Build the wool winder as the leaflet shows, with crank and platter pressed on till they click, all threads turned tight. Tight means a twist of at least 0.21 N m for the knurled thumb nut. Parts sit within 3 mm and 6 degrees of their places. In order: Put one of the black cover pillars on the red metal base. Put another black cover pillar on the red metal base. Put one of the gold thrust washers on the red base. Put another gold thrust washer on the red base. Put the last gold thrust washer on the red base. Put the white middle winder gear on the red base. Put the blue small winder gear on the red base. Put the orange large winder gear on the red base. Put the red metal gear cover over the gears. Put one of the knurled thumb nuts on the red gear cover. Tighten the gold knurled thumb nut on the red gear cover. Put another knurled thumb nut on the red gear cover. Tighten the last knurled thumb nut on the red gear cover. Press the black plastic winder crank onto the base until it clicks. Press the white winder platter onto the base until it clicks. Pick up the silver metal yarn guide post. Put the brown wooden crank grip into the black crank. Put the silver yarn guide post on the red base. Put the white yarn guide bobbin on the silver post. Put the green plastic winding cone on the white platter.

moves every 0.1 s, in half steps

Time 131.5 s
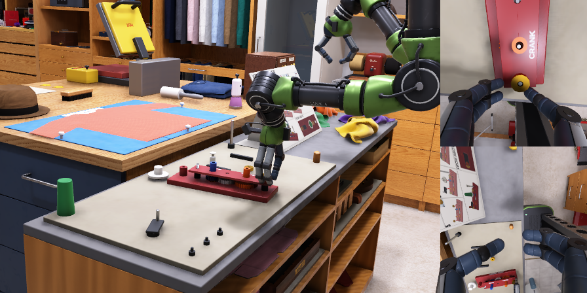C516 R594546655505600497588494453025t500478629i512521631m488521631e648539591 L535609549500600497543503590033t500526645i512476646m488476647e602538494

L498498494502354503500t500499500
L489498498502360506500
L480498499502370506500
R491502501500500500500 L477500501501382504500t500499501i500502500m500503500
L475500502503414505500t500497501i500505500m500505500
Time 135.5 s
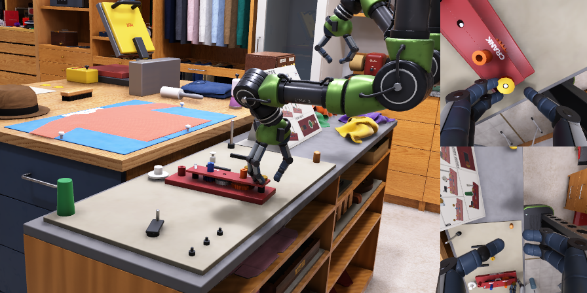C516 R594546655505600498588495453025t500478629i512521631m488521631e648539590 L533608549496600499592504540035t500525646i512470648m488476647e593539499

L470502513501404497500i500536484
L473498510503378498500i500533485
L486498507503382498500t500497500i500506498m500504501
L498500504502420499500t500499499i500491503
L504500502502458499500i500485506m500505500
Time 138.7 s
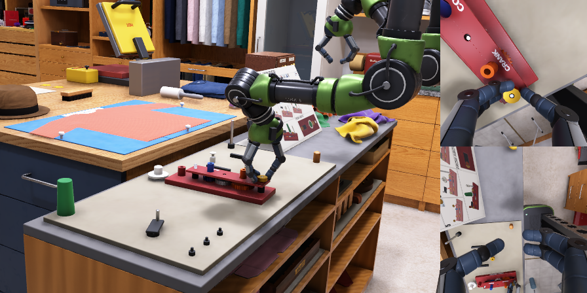C516 R595546655504600497588495453025t500478629i512521631m488521631e648539591 L529609552498600499592502538019t500519643i512492641m488474647e588539502

L499500491500422500500i500495502
L499500491500384500500
L500500493500370500500t500504502i500489506m500502500
L501500494502396499500i500492505m500508500
L502500496502438499500t500496499i500497502m500506498
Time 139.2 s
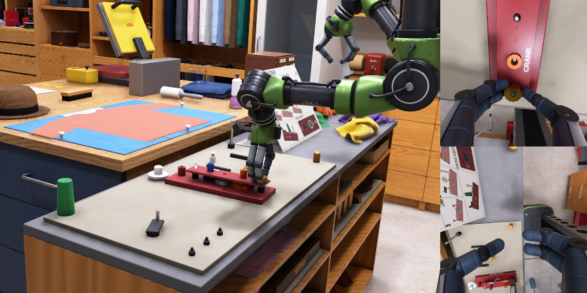C516 R595546655504600497588495453025t500478629i512521631m488521631e648539591 L529608551499600497545503589024t500522645i512483646m488478647e596539497

Lt500483494i500512496m500514496
L500500500501494502500t500472487i500521491m500519492
L500500500501534502500t500477489i500517493m500517494
L502500499501578502500t500476488i500518492m500519493
L502498499500616500500
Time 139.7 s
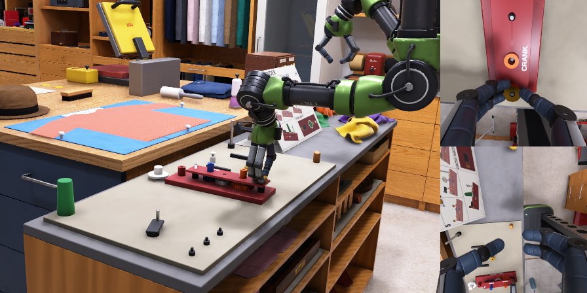C516 R595546655504600497588495453025t500478629i512521631m488521631e648539591 L529609551498600498560503580016t500517643i512487645m488481645e596539498

L503498501500630500500
L503498501501604497500m500518493
L502498499501562497500
hold
L500498500500510500500
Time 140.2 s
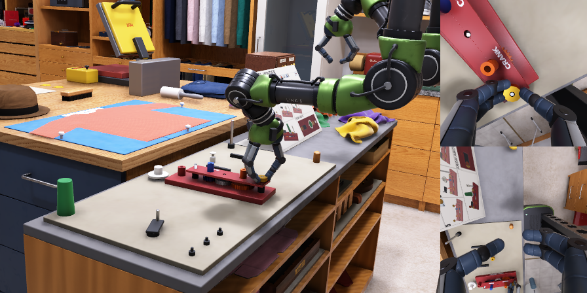C516 R594546655505600497588495453025t500478629i512521631m488521631e648539591 L530609551498600499593502538016t500517643i512487645m488481645e588539502

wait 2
Lt500486494i500511496m500511496
Lt500497499i500502499m500502499
Lt500501500i500499500m500499500
Lt500502500i500498500m500498500
Lt500502500i500497500m500497500
Li500498500m500498500
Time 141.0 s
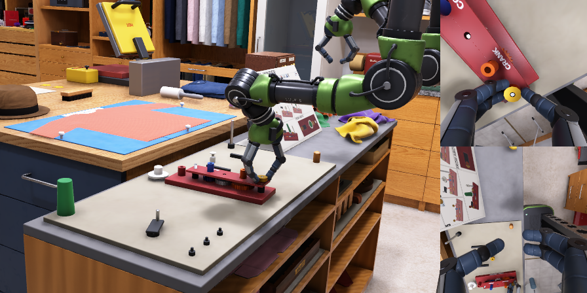C516 R595546655505600497588495453025t500478629i512521631m488521631e648539591 L529609551498600499593502537021t500520644i512484645m488478645e588539502

hold
Lm500501500
L501500497500484500500
L501500497500442500500
L498498497500402500500m500501500
L498498497500374500500
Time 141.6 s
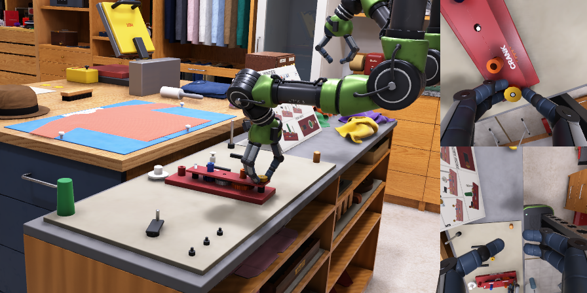C516 R595546655505600497588495453025t500478629i512521631m488521631e648539591 L529609551498600498581502559023t500521644i512483645m488479645e591539500

L498498497501380502500t500504501i500501501m500502501
L501500497503418501500m500502501
L502498499503458501500t500503502i500501501m500503501
Lt500502501m500504500
L502500499t500496499i500503499m500504499
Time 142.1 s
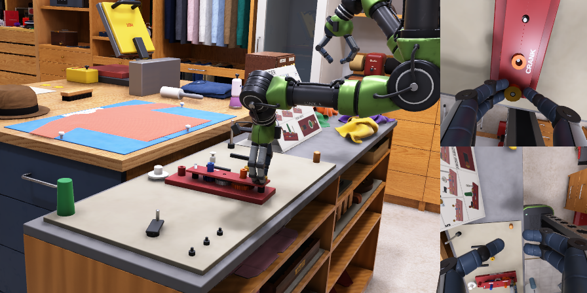C516 R595546655505600497588495453025t500478629i512521631m488521631e648539591 L529608551499600498538502592025t500524645i512484646m488480647e598539497

Lt500486495i500510496m500511496
Lt500477490i500517492m500518492
Lt500476489i500518492m500521491
L503498501500518500500t500482492i500513494m500518493
L503498501500558500500t500487495i500509497m500514495
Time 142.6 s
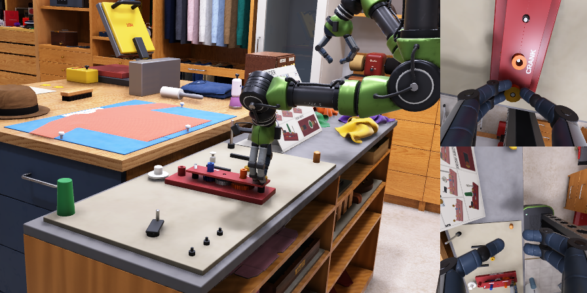C516 R595546655505600497588495453025t500478629i512521631m488521631e648539591 L529609551499600498540502592016t500518643i512489644m488482646e598539497

L504498499500598500500
L506498501500626500500
L506498501500620500500t500485494i500511495m500515494
L504498499501582497500t500483492i500513494m500517493
L504498499501542497500t500480491i500515493m500520492
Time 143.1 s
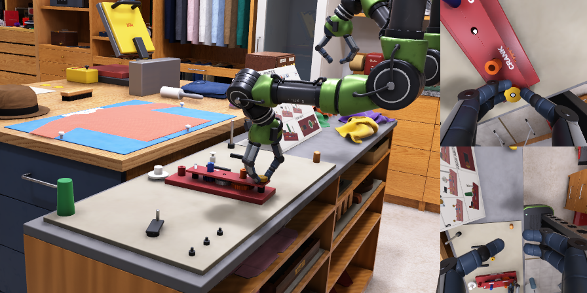C516 R594546655505600497588495453025t500478629i512521631m488521631e648539591 L529609551497600499591503542016t500518643i512489644m488482646e589539501

hold
Lt500486495i500510496m500515495
Lt500487495i500509496m500514495
Lt500489496i500508497m500512496
Lt500495499i500504499m500505499
Lt500501500i500499500m500499500
Lt500502500i500499500m500498500
Lt500502500i500498500m500498500
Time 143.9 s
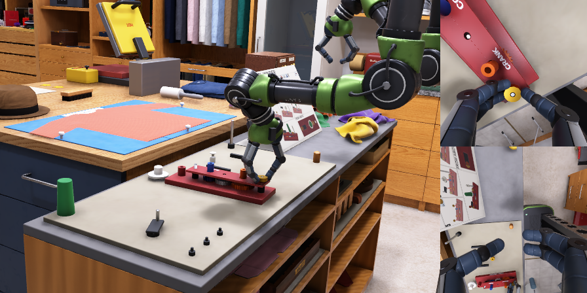C516 R595546655505600497588495453025t500478629i512521631m488521631e648539591 L529609551498600499593502536020t500520643i512486645m488479646e588539502

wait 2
Lt500499499m500500499
L501500497500496500500i500500499
L499500498500464500500
L497500499500422500500t500499500
L496498498501388502500
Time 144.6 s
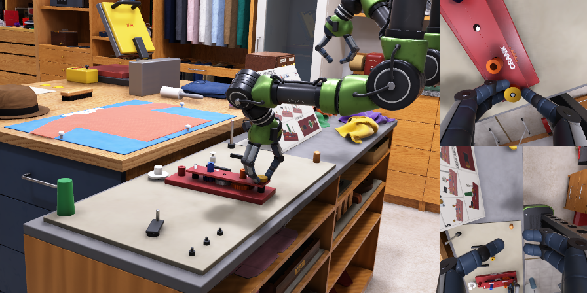C516 R595546655505600497588495453025t500478629i512521631m488521631e648539591 L529609551499600498581502558021t500521643i512485644m488479645e589539501

L498498497501370502500
L499498496501364502500t500498500
L499498496501362502500
L499498496501362502500t500498500
L499498496501366502500t500504502i500497502m500500501
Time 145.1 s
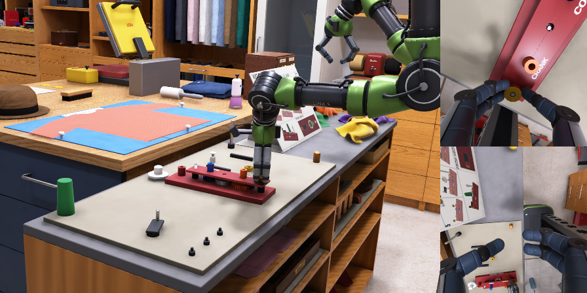C516 R595546655505600497588495453025t500478629i512521631m488521631e648539591 L529609550501600497498503600021t500520643i512485644m488479645e602538494

L499498496502398503500t500504502i500495502m500502501
Lt500505502
L499500498502476503500m500504501
Lm500504501
Lt500492498i500506499m500506498
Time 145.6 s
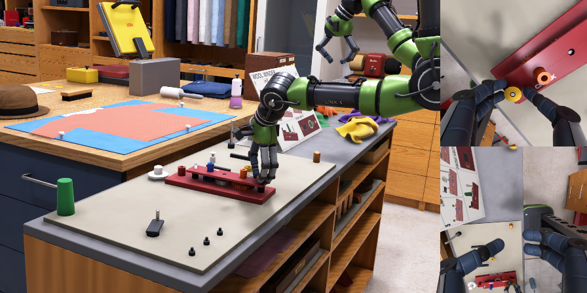C516 R595546655504600498588495453025t500478629i512521631m488521631e648539591 L528608550501600498463502593027t500524645i512481646m488480647e607537490

Lt500481493i500514495m500514494
Lt500472487i500521491m500522490
L501500502500504500500t500477489
L503498501500536500500t500481492i500513496m500521492
L503498501500578500500t500485495i500509498m500518494
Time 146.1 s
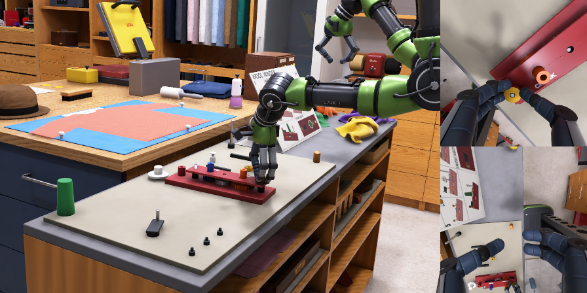C516 R595546655505600497588495453025t500478629i512521631m488521631e648539591 L528609550501600498473503596015t500517643i512488644m488482646e606537491

L504498502500612500500t500484494i500510497m500519493
L505500504500630500500t500483493i500510496m500518493
L505500504502636499500t500484493i500509496m500516494
L505500504502638499500t500485494i500508496m500515494
L507498503501638497500t500482492i500510495m500517493
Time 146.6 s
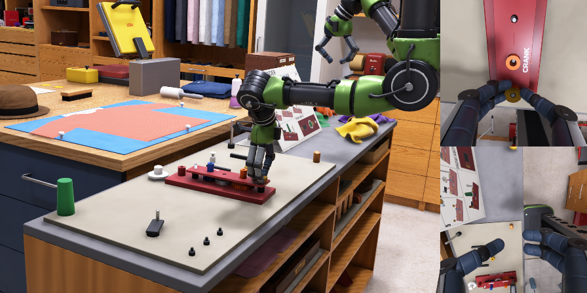C516 R594546655505600497588495453025t500478629i512521631m488521631e648539591 L529609551497600498560503580015t500518643i512489644m488482646e596539498

L507498500501634497500t500479490i500513494m500520492
L506498498501602497500t500477489i500512495m500523490
L505498497501560497500i500509496
Li500507497
Lt500479490i500506498
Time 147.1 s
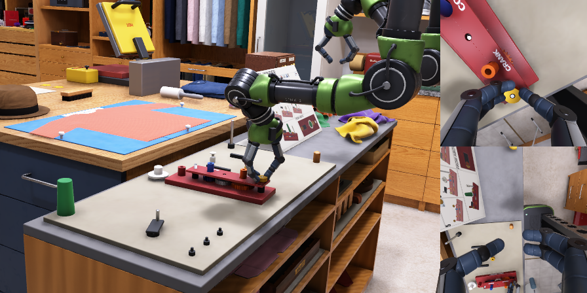C516 R595546655505600497588495453025t500478629i512521631m488521631e648539590 L529609552498600500593502537011t500516643i512494643m488482646e588539502

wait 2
Lt500488495i500503498m500514495
Lt500498499i500501499m500503499
Lt500501500i500499500m500499500
Lt500502500i500498500m500498500
Lt500503500i500497500m500497500
Lt500503500i500497500m500497500
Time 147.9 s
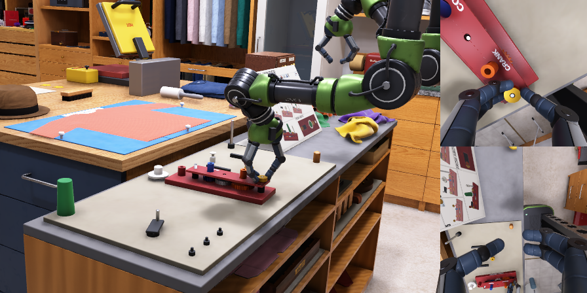C516 R595546655505600497588495453025t500478629i512521631m488521631e648539590 L529609552498600500593502536018t500520643i512491643m488478646e588539502

Li500497500
Lt500501500i500497500m500499500
L499500496498482501500t500498500
L499500496498442501500
L498500494500400500500i500499501
L498500494500372500500
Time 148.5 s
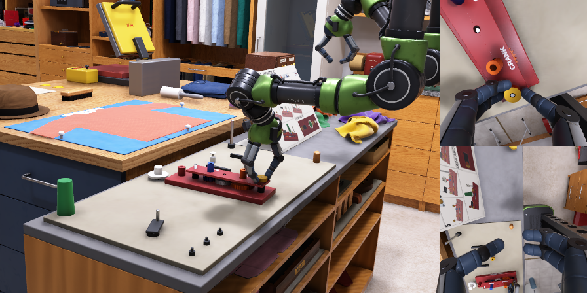C516 R595546655505600497588495453025t500478629i512521631m488521631e648539591 L529609551498600498582503558020t500520643i512488643m488477646e590539500

L501500494500378500500t500505502i500492504m500504500
L501498497503416501500
L500498500503456501500i500495502m500504500
Lm500504500
Lt500493498i500507498m500505498
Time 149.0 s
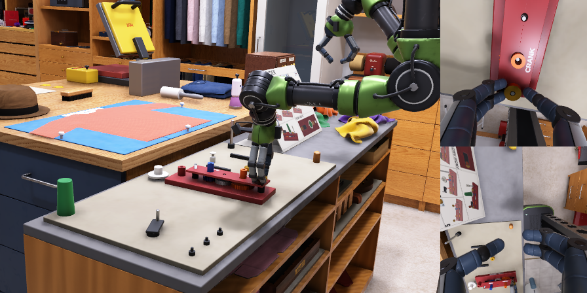C516 R595546655504600497588495453025t500478629i512521631m488521631e648539591 L529608551500600498540502592026t500524645i512481647m488481646e598539497

Lt500481493i500515495m500513495
Lt500472487i500522491m500521491
L502500499t500478490i500517493
L503498498501516502500t500484493i500511496m500518493
L503498498501556502500t500483493m500519493
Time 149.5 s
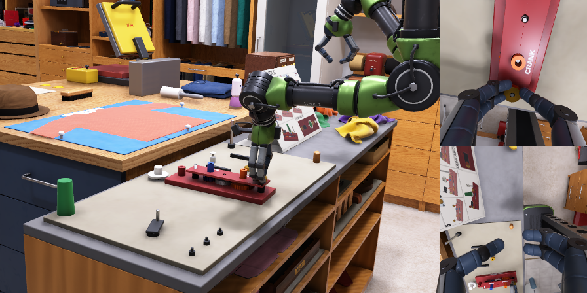C516 R594546655505600497588495453025t500478629i512521631m488521631e648539591 L529609551499600498540502591015t500517643i512489644m488482646e598539497

L504498499500598500500t500480491i500513495m500521492
L504498499500626500500t500477489i500515493m500523490
L506498498499622498500
L505498497501584497500i500513494
L503498498501544497500
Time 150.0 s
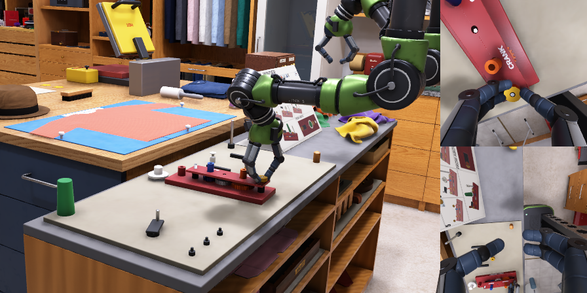C516 R595546655505600497588495453025t500478629i512521631m488521631e648539591 L530609551498600499590503544015t500518643i512488645m488483646e589539501

Li500516493
L500498500500508500500
hold
hold
Lt500480491i500515494m500518493
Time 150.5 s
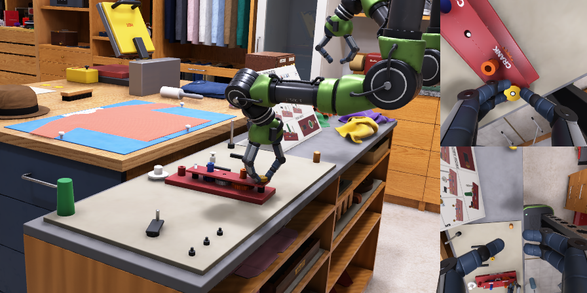C516 R595546655505600497588495453025t500478629i512521631m488521631e648539591 L530609551498600499593502537015t500518643i512487645m488483646e588539502

Lt500491497i500506498m500508498
Lt500501500i500499500m500499500
Lt500502500i500498500m500498500
Lt500503500i500497500m500497500
hold
hold
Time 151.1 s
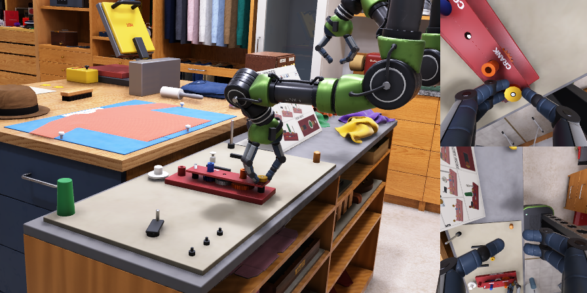C516 R595546655505600497588495453025t500478629i512521631m488521631e648539591 L529609551498600499593502536023t500522644i512484645m488479646e588539502

hold
L502500499500496500500t500498500
L502500499500464500500
L499500498500420500500
L499500498501384502500
L498500497501370502500t500504501i500500501m500502500
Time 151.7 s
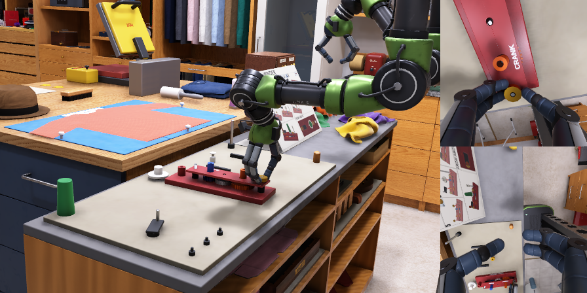C516 R595546655505600497588495453025t500478629i512521631m488521631e648539591 L529609551498600498569503573022t500521644i512484645m488479646e592539500

L498498497503398501500m500504500
L501498497503440501500t500504502
Lt500499501i500501500m500501500
L502500499500492500500t500487496i500509497m500510497
Lt500476490i500517493m500518493
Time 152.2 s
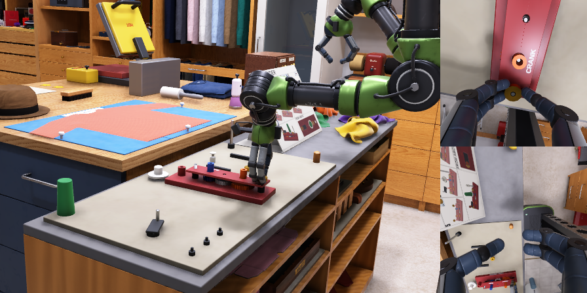C516 R595546655505600497588495453025t500478629i512521631m488521631e648539591 L529609551499600498538502592018t500519644i512487645m488481646e598539497

Lt500476488i500518491m500521491
Lt500484493i500511495m500516493
L502498499501504502500t500484494i500512496m500517494
L503498501501536502500t500483494
L503498501500580500500t500483493i500513495m500518493
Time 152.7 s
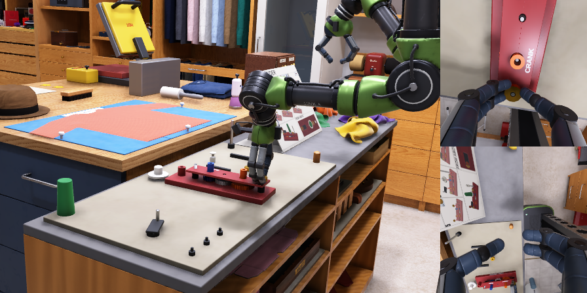C516 R595546655504600497588495453025t500478629i512521631m488521631e648539591 L529609551498600498547502588016t500518643i512488645m488482646e598539497

L504500502500614500500t500482493
L506500501499630498500t500480491i500516493m500519492
L508498497501604497500t500478490i500510496m500521491
Lt500480491i500505498m500521492
Lt500485494m500518493
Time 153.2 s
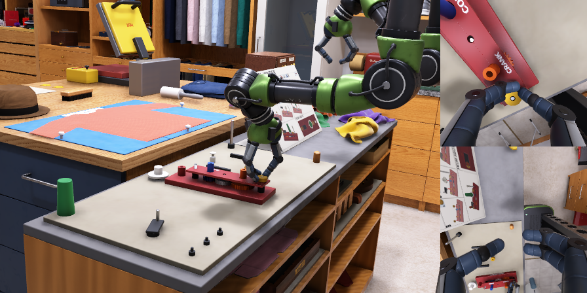C516 R594546656505600497588495453025t500478629i512521631m488521631e648539591 L529609553497600500592502539007t500515643i512501640m488482646e588539502

Lt500489495i500498501m500516494
L507498488499504498500t500490496i500497501m500515495
Lt500491497i500497502
Lt500492497i500497501
L506500491i500498501
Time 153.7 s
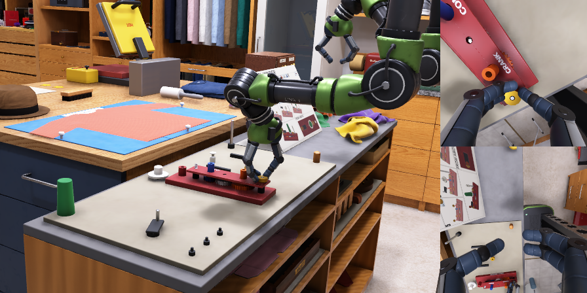C516 R595546655505600497588495453025t500478629i512521631m488521631e648539590 L529609552498600500593502537009t500515643i512497642m488481646e588539502

Lt500493497
Li500498501m500515495
Lt500497499i500499500m500508498
Lt500499500i500501500m500501500
Lt500502500i500499500m500499500
Lt500503500i500498500m500497500
Lt500504500i500496500m500497500
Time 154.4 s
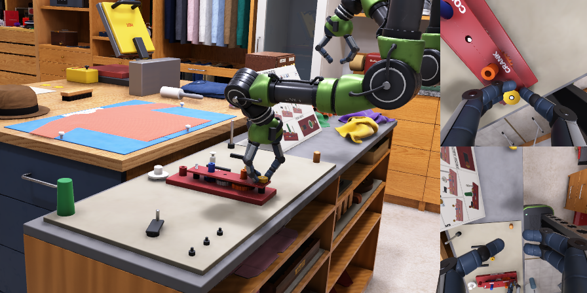C516 R595546655504600497588495453025t500478629i512521631m488521631e648539590 L529608551498600500593502536015t500518644i512495642m488478647e588539502

Lt500506501i500489502m500496500
Lt500506501i500485503m500496500
Lt500504501i500486503m500496500
Lt500502501i500490502m500496500
Lt500502501
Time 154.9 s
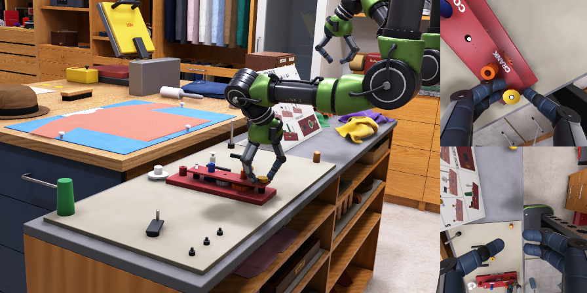C516 R595546655505600497588495453025t500478629i512521631m488521631e648539591 L529609551498600499593502536030t500523645i512479646m488473647e588539502

L502500496500476500500t500502501i500497501m500499500
L502500492498434501500m500503500
L501500490498394501500t500503501
L499500491501370502500
L499500496501384502500t500496501i500504500m500505500
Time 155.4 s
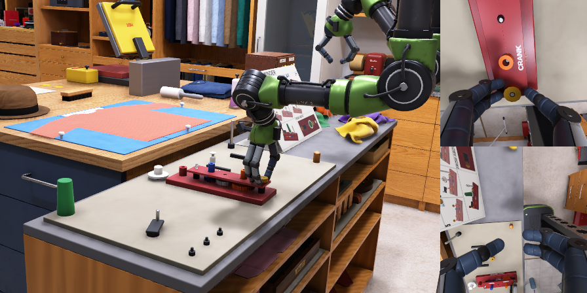C516 R595546655505600497588495453025t500478629i512521631m488521631e648539591 L529609550499600497559503581033t500526646i512477646m488476646e594539499

L502500499503424501500t500495500m500505500
Lt500494500i500504500m500505500
Lt500499499i500504500m500502500
Lt500494498i500503499m500504499
Lt500483493i500510496m500513496
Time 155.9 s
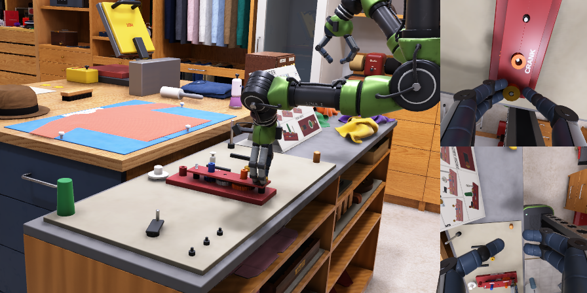C516 R595546655505600497588495453025t500478629i512521631m488521631e648539591 L529608550499600498538502592025t500523646i512483646m488478647e599539496

Lt500473487i500517493m500521492
Lt500470485i500519492m500524491
L501500497498524501500m500523491
L501500497498566501500i500517493
L501500497498606501500
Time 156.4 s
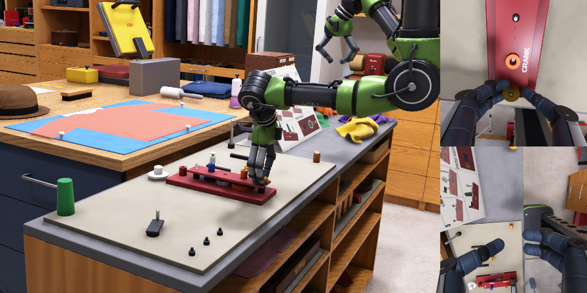C516 R595546655504600497588495453025t500478629i512521631m488521631e648539591 L529609550498600498556502583021t500521645i512487644m488479646e597539497

L503500498500630500500
L506500494499616498500
L508498490498576497500i500503499
L508498487498538497500
hold
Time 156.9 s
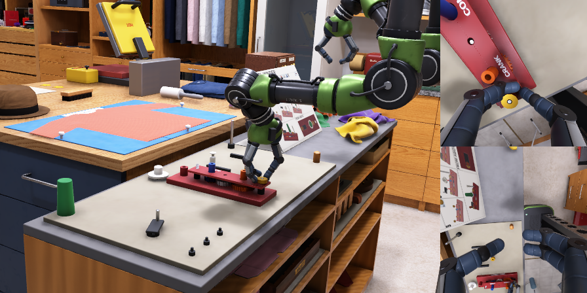C516 R594546656505600497588495453025t500478629i512521631m488521631e648539590 L529609551497600500592503538011t500517644i512500639m488477646e589539502

Lt500473487i500501500m500525491
Lt500485494i500502500m500526491
Lt500493497i500501500m500519494
Lt500498499i500501500m500507498
Lt500501499i500500499m500500499
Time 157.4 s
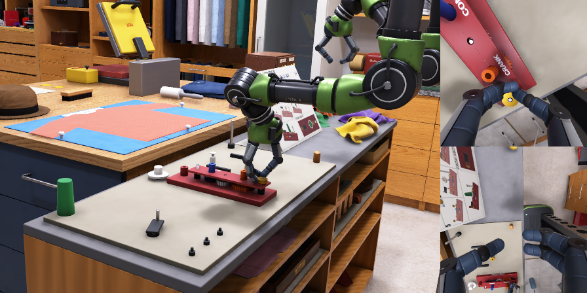C516 R595546655505600497588495453025t500478629i512521631m488521631e648539590 L529608551498600500593502536002t500507640i512498640m488477647e588539502

Lt500502499i500498499m500498499
Lt500503500i500497500m500497499
Lt500504500i500495501m500497499
Lt500504501m500497500
Lt500504501m500498500
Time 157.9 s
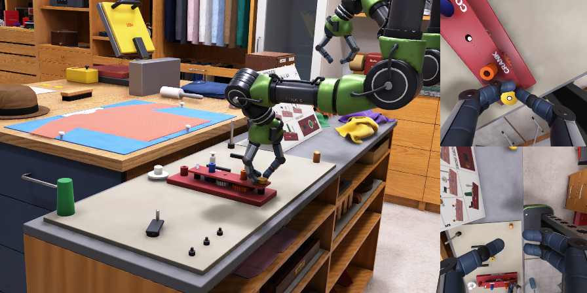C516 R595546655504600497588495453025t500478629i512521631m488521631e648539590 L530608550498600499593502537011t500512640i512494640m488473646e588539502

Lm500501500
Lm500504500
L502496499501500502500t500506502i500492502m500502500
L502478499503496505500t500512504i500487504
L503458501506494508500t500512504i500485505
L502448513504492507500t500508503i500488504
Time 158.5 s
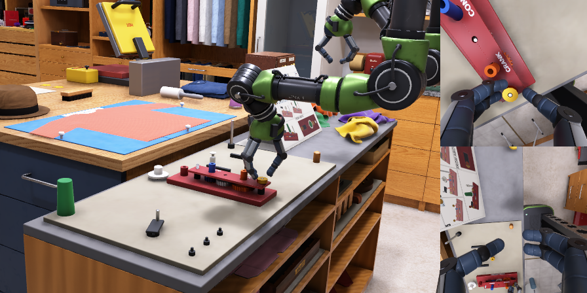C516 R595546655505600497588495453025t500478629i512521631m488521631e648539591 L529605550495600501592504539029t500524644i512481645m488474646e590539501

L500452533502492503500t500504502
L496462570499490498500i500496501
L492472604496488493500i500497501
L489482636496484493500t500501500
L490490655498478497500
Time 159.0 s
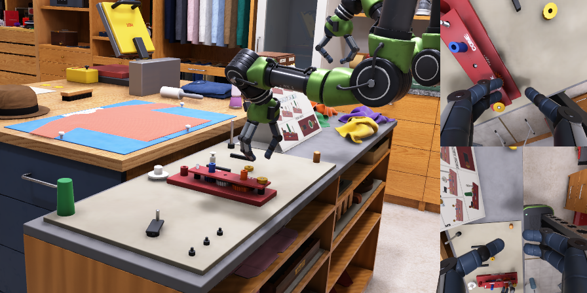C516 R595546655505600498588495453025t500478629i512521631m488521631e648539591 L528598568497600498589503546035t500527645i512474647m488474646e583539506

L489504665500472500500
L493520663501470502500
L493542649501472502500
L493560627501476502500
L495572590501480502500
